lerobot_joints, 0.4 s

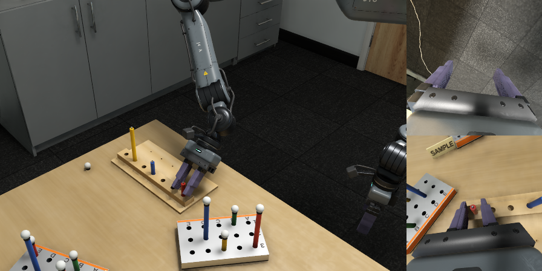R joints 29 71 -81 99 10 -49 -76, 463 -503 794, 64 -38 -67, -51 -86 0, 31. L joints -2 -5 -28 86 -1 -78 102, 383 2 703, 8 -15 -99, -95 27 -12, 94. Torso joints 462. Base. Camera 1294 -296 1594, -79 -15 -59, -19 98 1
{"right_j1.pos": 29.0, "right_j2.pos": 71.4, "right_j3.pos": -81.1, "right_j4.pos": 98.5, "right_j5.pos": 10.4, "right_j6.pos": -48.8, "right_j7.pos": -76.2, "right_grip.pos": 33, "left_j1.pos": -2.5, "left_j2.pos": -4.6, "left_j3.pos": -27.7, "left_j4.pos": 85.6, "left_j5.pos": -1.1, "left_j6.pos": -77.6, "left_j7.pos": 101.9, "left_grip.pos": 100, "t1.pos": 462.1, "forward.pos": 0.0, "left.pos": 0.0, "turn_left.pos": 0.0}

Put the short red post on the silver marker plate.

{"right_j1.pos": 29.0, "right_j2.pos": 71.4, "right_j3.pos": -81.1, "right_j4.pos": 98.5, "right_j5.pos": 10.4, "right_j6.pos": -48.8, "right_j7.pos": -76.2, "right_grip.pos": 0, "left_j1.pos": -2.5, "left_j2.pos": -4.6, "left_j3.pos": -27.7, "left_j4.pos": 85.6, "left_j5.pos": -1.1, "left_j6.pos": -77.6, "left_j7.pos": 101.9, "left_grip.pos": 100, "t1.pos": 462.1, "forward.pos": 0.1, "left.pos": 0.0, "turn_left.pos": 0.0}
